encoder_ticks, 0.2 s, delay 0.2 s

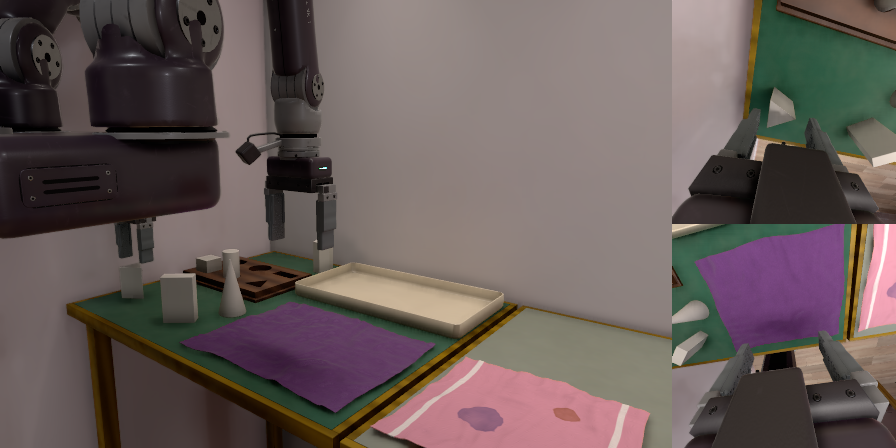R joints -15 21 30 120 0 9 15, 329 -117 195, 0 0 -100, 0 -100 0, 94. L joints 33 34 44 100 6 2 -35, 308 349 96, 0 -1 -100, 6 -100 1, 66. Torso joints 817. Base. Camera -225 -650 361, 76 63 -19, 64 -77 0
1881,2288,2393,3413,2050,2147,2214,94,2423,2440,2549,3184,2114,2070,1649,66,817,0,0,2048

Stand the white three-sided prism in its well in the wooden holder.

1880,2288,2394,3413,2048,2147,2215,94,2427,2435,2564,3177,2118,2070,1641,66,817,0,0,2048
